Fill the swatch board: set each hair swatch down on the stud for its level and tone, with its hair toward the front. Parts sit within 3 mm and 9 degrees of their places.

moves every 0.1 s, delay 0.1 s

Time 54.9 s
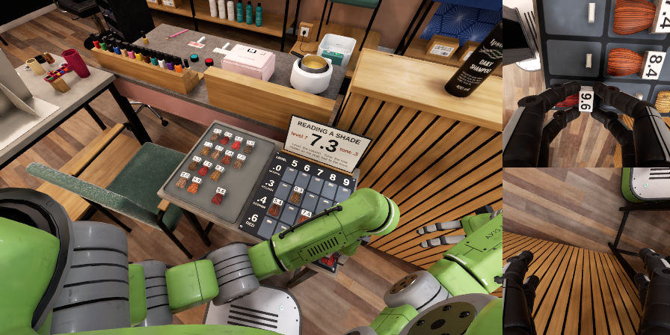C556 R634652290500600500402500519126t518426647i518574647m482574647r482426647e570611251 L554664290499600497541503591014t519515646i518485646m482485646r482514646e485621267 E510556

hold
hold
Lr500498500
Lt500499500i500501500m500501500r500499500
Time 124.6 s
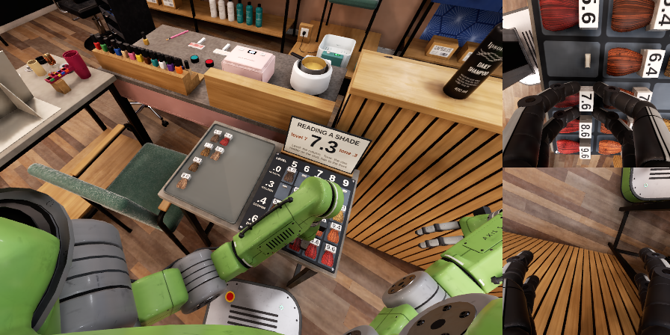C556 R634654290500600500402500519126t518426647i518574647m482574647r482426647e571613251 L532665300502600499543500590015t519516646i518485647m482485646r482516647e467626264 E510556

Lt500503500i500497500m500497500r500503500
hold
Lm500498500
L499498500
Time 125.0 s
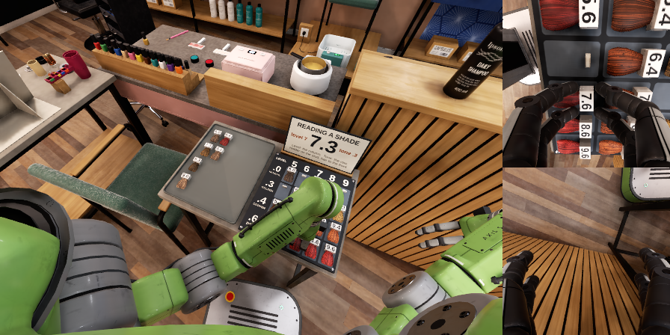C556 R634654290500600500402500519126t518426647i518574647m482574647r482426647e571613251 L532665300502600499543500590021t519519646i518482646m482482646r482519647e467626264 E510556

L499493500i500499500
L497486501
L490482510
L481483521m500499500
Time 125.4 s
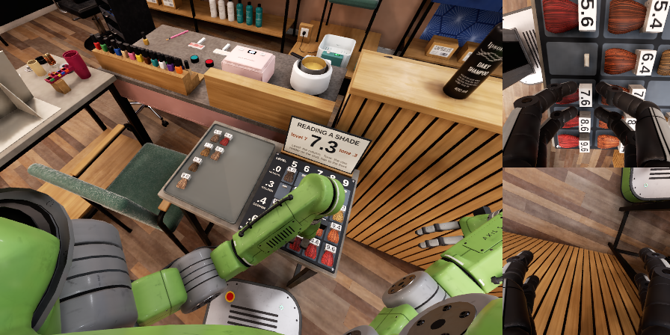C556 R634654290500600500402500519126t518426647i518574647m482574647r482426647e571613251 L532661301502600499543500590022t519519646i518481647m482481646r482519647e467624265 E510556

L473489532
L467496539
L465499542501501501500
L465500541
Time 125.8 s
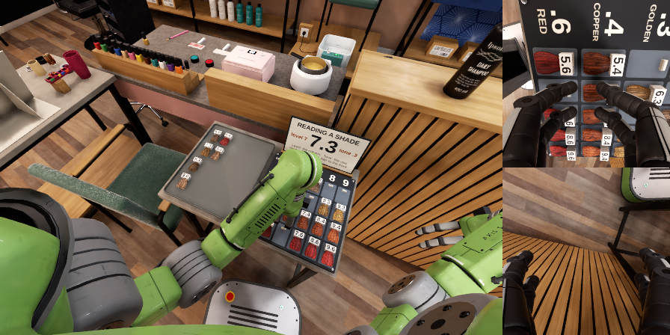C556 R634654290500600500402500519126t518426647i518574647m482574647r482426647e571613251 L520658315502600499543500590022t519519646i518481647m482480647r482519647e465621267 E510556

L465500541501501501500
L465500541
L465499541501501501500
L465499542
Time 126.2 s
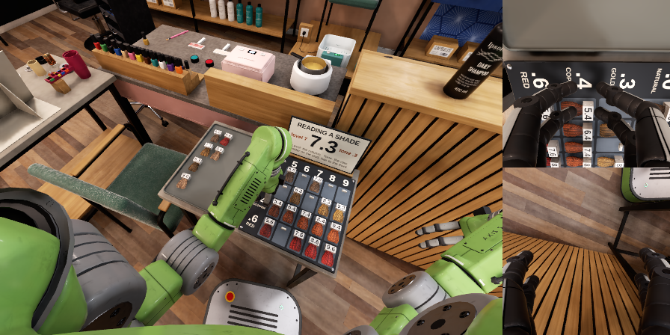C556 R634654290500600500402500519126t518426647i518574647m482574647r482426647e571613251 L506658333501600499544500590022t519519646i518481647m482480647r482519647e463619272 E510556

L466499542
L466500541501501500500
L465499541
L465499542501501501500
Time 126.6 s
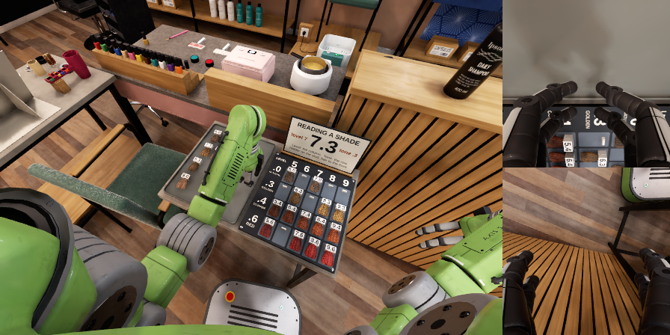C556 R634654290500600500402500519126t518426647i518574647m482574647r482426647e571613251 L492658350501600499546500589022t519519646i518481647m482480647r482519647e462616282 E510556

L466499542
L466499542
L465499541501501500500
L466499540
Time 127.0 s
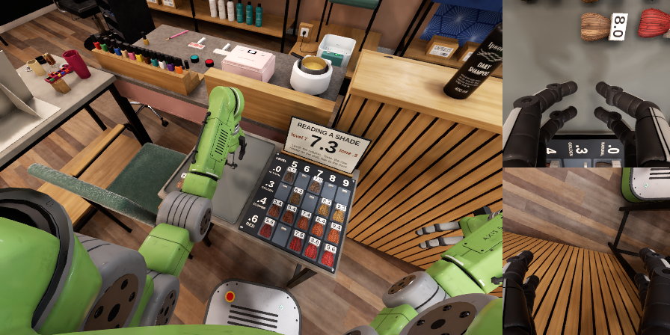C556 R634654289500600500402500519126t518426647i518574647m482574647r482426647e571613251 L478658368501600499546501589022t519519646i518481647m482480647r482519647e459613294 E510556

L470502536502501500500
L475504530
L484507519
L492509510501501501500
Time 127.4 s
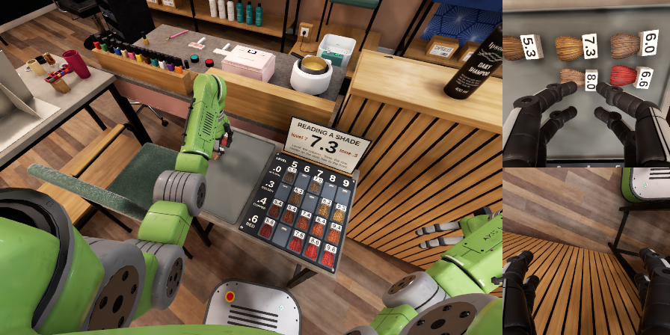C556 R634654289500600500402500518126t518426647i518574647m482574647r482426647e571613250 L466659382501600499547500588022t519519646i518481647m482480647r482519647e456609306 E510556

hold
L500501500501500500500
L500500499
hold
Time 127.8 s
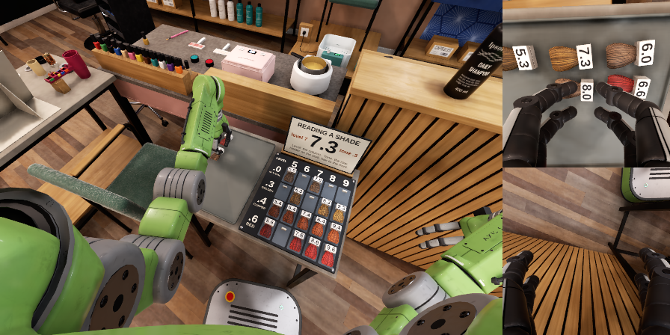C556 R634654289500600500402500519126t518426647i518574647m482574647r482426647e571613251 L465662384500600500548500588022t519519646i518481647m482480647r482519647e455609308 E510556

hold
L499503501500499500500
L498508501
L498509500
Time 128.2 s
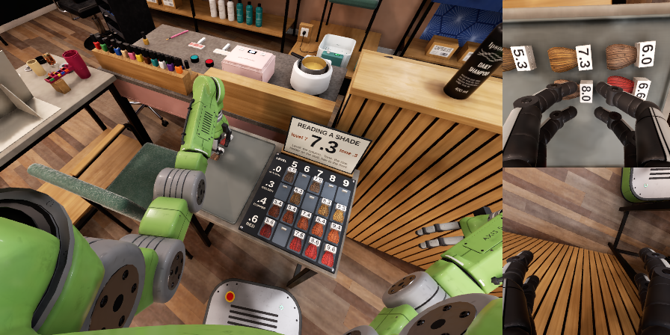C556 R634654289500600500402500519126t518426647i518574647m482574647r482426647e571613251 L465663385500600500547500588022t519519646i518481647m482480647r482519647e455609308 E510556

L498508500
L499506500
L500504499
L500501499
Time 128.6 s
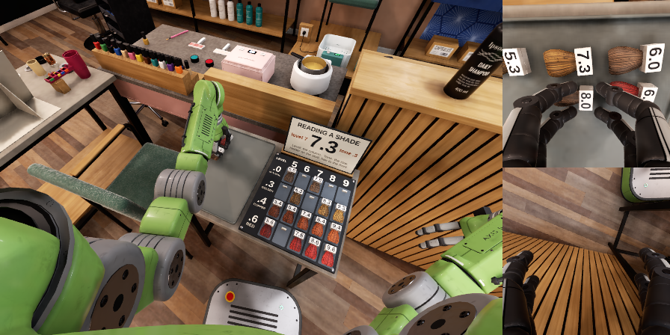C556 R634654289500600500402500519126t518426647i518574647m482574647r482426647e571613251 L464666385500600499547500588022t519519646i518481647m482480647r482519647e455611309 E510556

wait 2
Lt500495500i500505500m500505500r500495500
hold
Lm500505500
Lt500498499i500504499m500503499r500496499
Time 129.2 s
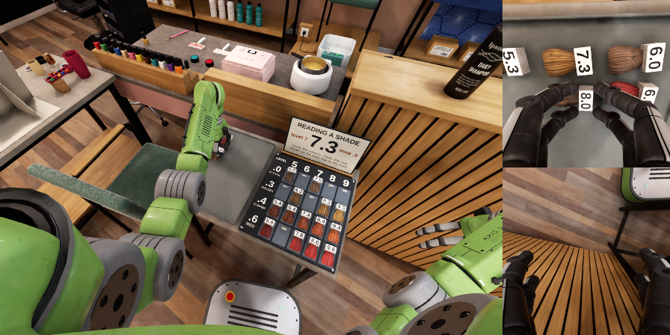C556 R634654289500600500402500519126t518426647i518574647m482574647r482426647e571613251 L465667385500600500547500588016t519515646i518484647m482483647r482516647e455611308 E510556

L499496499
L499488499
L505480497r500498499
L517475492
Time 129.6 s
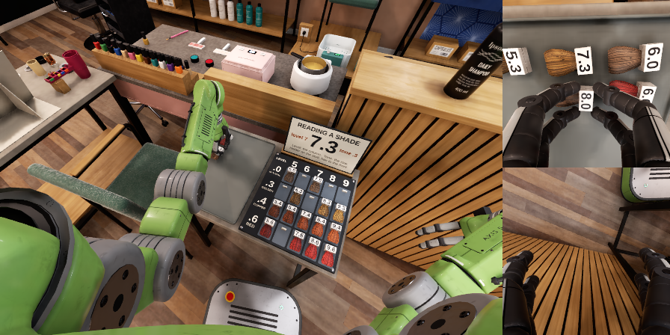C556 R634654289500600500402500519126t518426647i518574647m482574647r482426647e571613251 L464666385500600500547500588014t519515646i518485647m482485646r482514646e455610308 E510556

L530478487
L542487482500499500500
L549496479
L552499478
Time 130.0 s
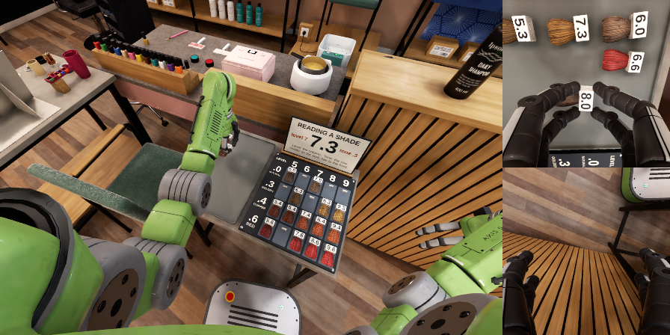C556 R634653289500600500402500519126t518426647i518574647m482574647r482426647e571613251 L476656380500600500547500588014t519515646i518485647m482485646r482514646e460608306 E510556

L552500478
L551500479500499500500
L551499479
L551499478
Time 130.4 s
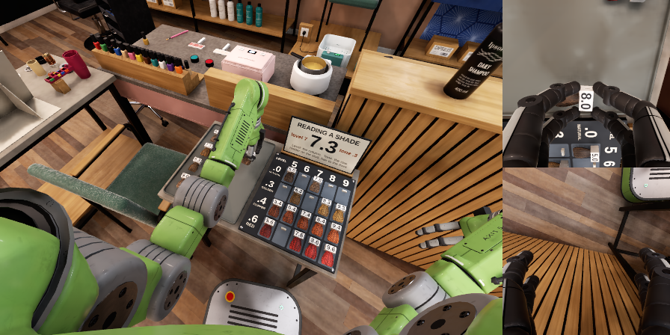C556 R634654289500600500402500519126t518426647i518574647m482574647r482426647e571613251 L498657371499600500546500589014t519515646i518485647m482485646r482514646e469610301 E510556

L551499478500499499500
L551500478
L551499479
L551499478
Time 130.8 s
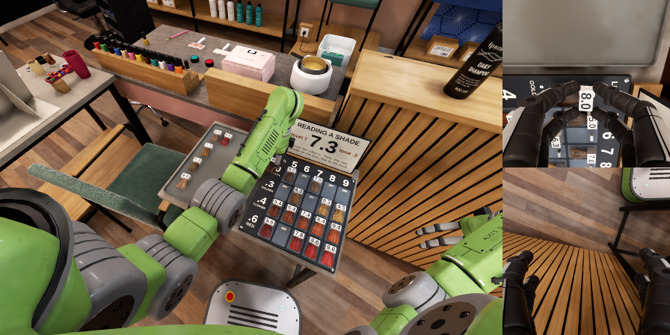C556 R634654289500600500402500519126t518426647i518574647m482574647r482426647e571613251 L520656362499600501545500589014t519515646i518485647m482485646r482514646e479610299 E510556

L551499479500499499500
L551499479
L551499478500499499500
L551499478
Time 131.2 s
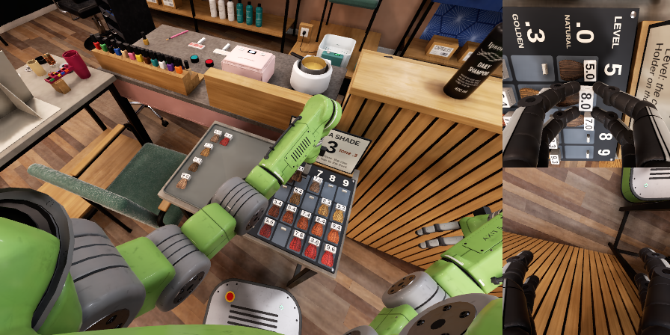C556 R634654289500600500402500519126t518426647i518574647m482574647r482426647e570613251 L542657354499600500544500590014t519515646i518485647m482485646r482514646e490607298 E510556

Re501501501 L547501480e528480498
L541505482
L529509487
L514512493
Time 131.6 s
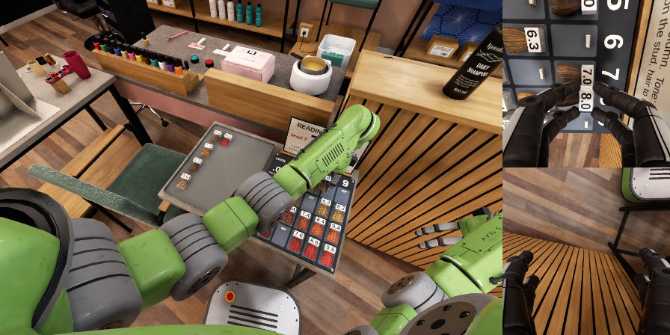C556 R634654289500600500402500518126t518426647i518574647m482574647r482426647e570614251 L562658345499600500543501590014t519515646i518485647m482485646r482514646e502600297 E510556

L503510498
L499505500500499499500
hold
hold
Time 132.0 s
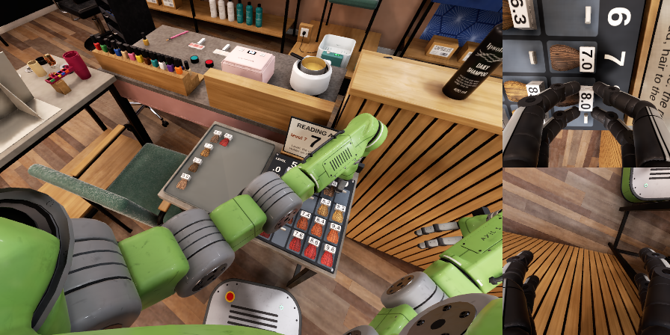C556 R633654289500600500402500518126t518426647i518574647m482574647r482426647e570614251 L566663343499600500543500590014t519515646i518485647m482485646r482514646e505600297 E510556

hold
L498501499500499499500
L498504499500498499500
L498505499
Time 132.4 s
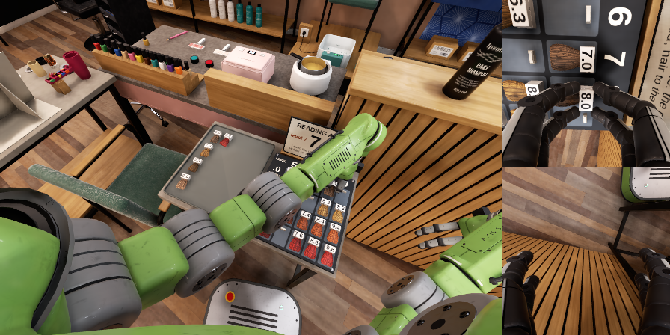C556 R633654289500600500402500518126t518426647i518574647m482574647r482426647e570614251 L566663344500600500542500591014t519515646i518485647m482485646r482514646e504601297 E510556

L498505500
L498505499
L498505499
L499503499500500499500
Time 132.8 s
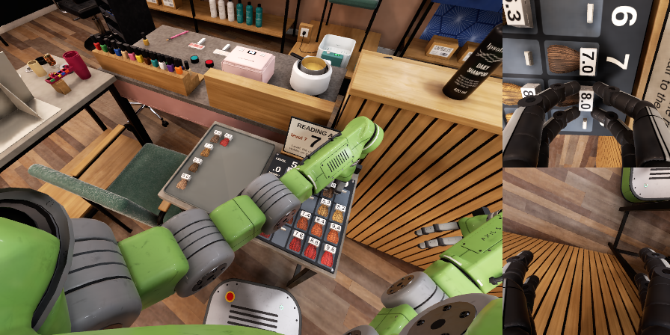C556 R633654289500600500402500518126t518426647i518574647m482574647r482426647e570614251 L566666344500600500541500591014t519515646i518485647m482485646r482514646e504602297 E510556

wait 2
Lt500499500i500502499r500499500
Li500501500m500501500r500499500
Lt500501500i500499500m500499500r500501500
Li500498500m500498500r500501500
Lt500502500i500497500m500497500r500502500
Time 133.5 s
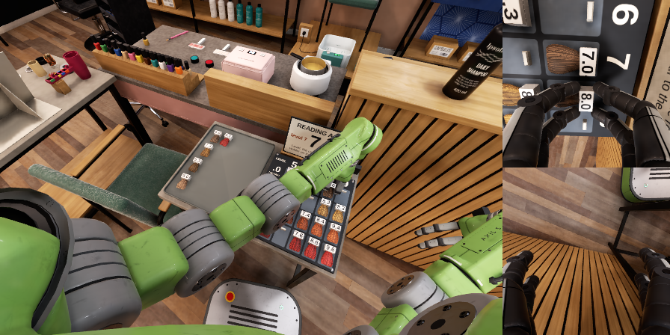C556 R634654289500600500402500518126t518426647i518574647m482574647r482426647e570614251 L566666344501600500541500591015t519516646i518485646m482484646r482515646e504602297 E510556

Lt500503500r500503500
Lt500502500i500498500r500502500
hold
L499497499
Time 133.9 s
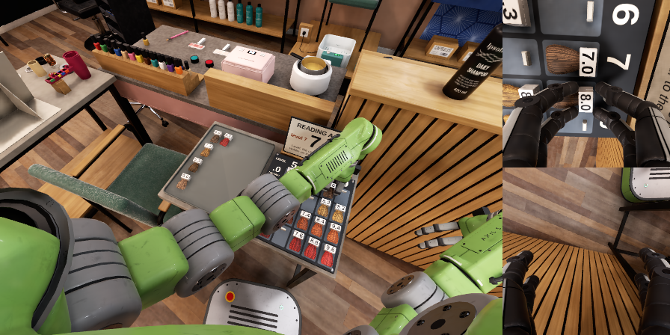C556 R633654289500600500402500518126t518426647i518574647m482574647r482426647e570614251 L566666344501600500541500591020t519518646i518483646m482482646r482517646e504602297 E510556

L499491499i500499501
L497485500i500498500r500501500
L486481507i500499500m500499500r500502500
L473482515t500501500
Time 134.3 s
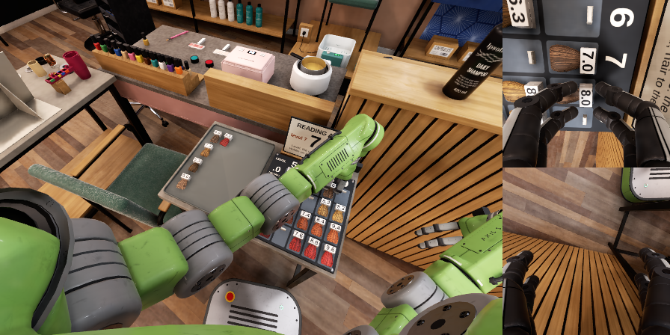C556 R633654289500600500402500519126t518426647i518574647m482574647r482426647e570614251 L565662344501600500541500591021t519518646i518481646m482482646r482518646e504602297 E510556

L461489522
L455496527500501501500
L452499529500502501500
L452499528
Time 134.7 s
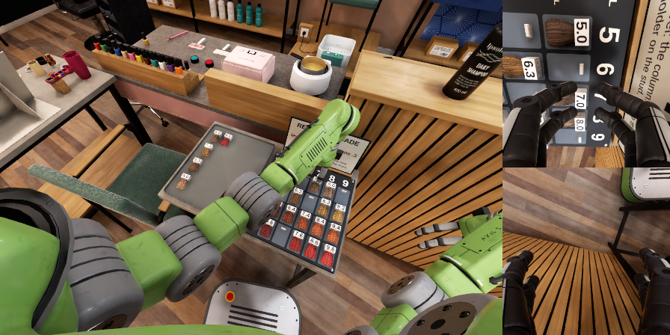C556 R634654289500600500402500518126t518426647i518574647m482574647r482426647e570614251 L550659354501600500542500591022t519519646i518481646m482481646r482519646e496604299 E510556

L452500528
L452500528500501501500
L452499528
L452499528500501501500
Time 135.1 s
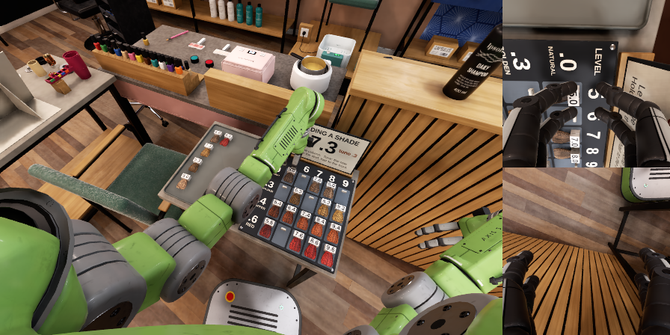C556 R634654289500600500402500518126t518426647i518574647m482574647r482426647e570614251 L530659366501600500543500590022t519519646i518481646m482481646r482519646e486606304 E510556

L452499528
L452499528500501500500
L452499528
L453499528501502501500
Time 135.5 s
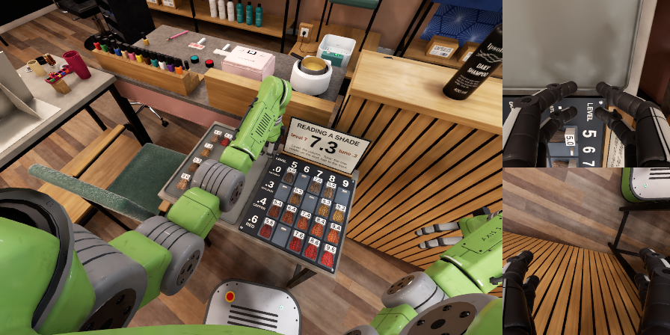C556 R634654289500600500402500518126t518426647i518574647m482574647r482426647e571614251 L510659379501600499544500590022t519519646i518481646m482481646r482519646e477605309 E510556

L452500528
L452499528
L452499528500501500500
L454499528
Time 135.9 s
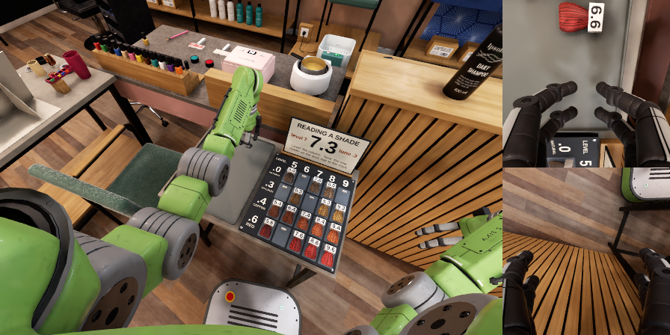C556 R634654289500600500402500519126t518426647i518574647m482574647r482426647e571614251 L491659391500600500546500589022t519519646i518481646m482481646r482519646e469602316 E510556

L458501524501501500500
L465504520
L477507513501501500500
L487508506
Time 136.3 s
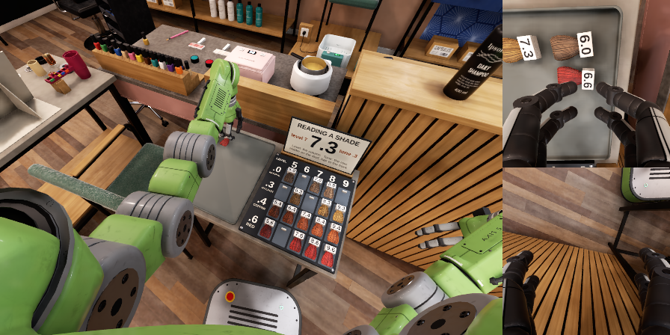C556 R634654289500600500402500518126t518426647i518574647m482574647r482426647e571614250 L475660401501600499547500588023t519519646i518481646m482481646r482519646e462597324 E510556

L495506501
hold
hold
hold
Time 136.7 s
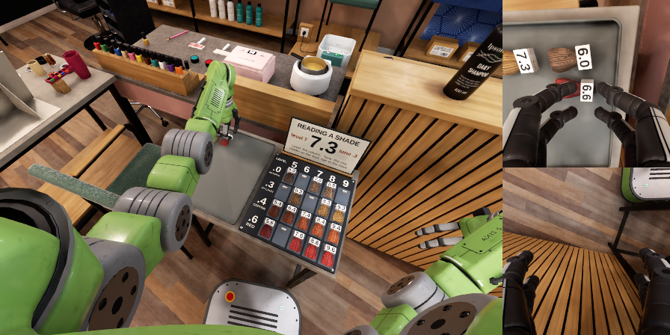C556 R634654289500600500402500519126t518426647i518574647m482574647r482426647e571614250 L473662402500600500548500588023t519519646i518481646m482481646r482519646e460596326 E510556

L498504500
L497508501500501500500
L498509500
L499507500
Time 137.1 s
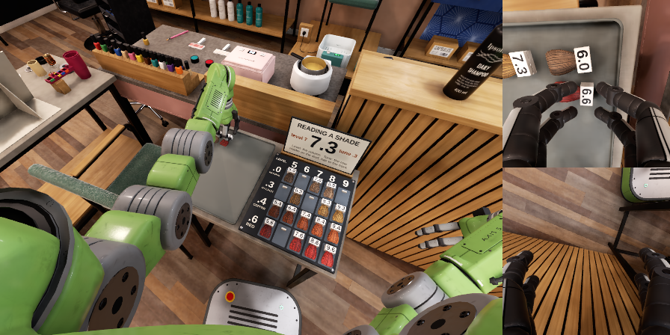C556 R634654289500600500402500519126t518426647i518574647m482574647r482426647e571614250 L472665403500600500549500587023t519519646i518481646m482481646r482519646e460596326 E510556

L499506499
L499504499
hold
hold
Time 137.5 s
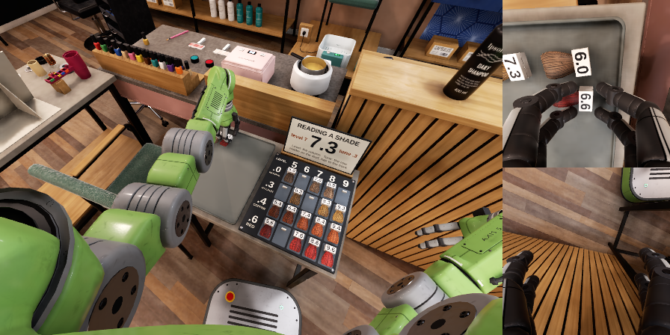C556 R634654289500600500402500518126t518426647i518574647m482574647r482426647e571614250 L472667403500600500549500587023t519519646i518481646m482481646r482519646e460596327 E510556

hold
Lt500496500i500504500m500504500r500495500
hold
Lt500496500i500504500m500504500
Li500503499m500503499r500497499
Li500503499
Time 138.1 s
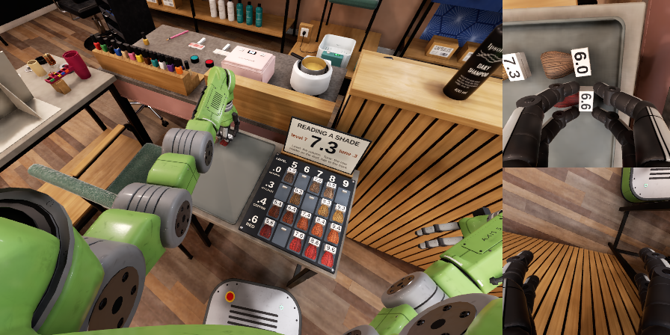C556 R634654289500600500402500518126t518426647i518574647m482574647r482426647e571614250 L472667403500600500549500587016t519515646i518484646m482484646r482515647e460596327 E510556

Lt500498499i500503499m500503499r500497499
L499495498
L499488498
L502480493
